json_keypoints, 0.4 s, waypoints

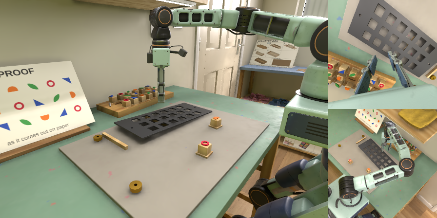R 522 147 83, 1 0 -100, -71 71 -1, 41. Base. Camera 27 672 301, 63 -69 -36, -74 -67 0
{"arm": {"points": [520.2, 147.4, 202.5, 543.3, 125.8, 82.8, 500.3, 168.8, 82.2]}, "base": [0.0, 0.0, 0.000]}

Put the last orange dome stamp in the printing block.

{"arm": {"points": [401.9, 141.8, 202.5, 426.2, 119.8, 83.1, 369.4, 141.6, 83.0]}, "base": [0.1, -0.1, 0.000]}
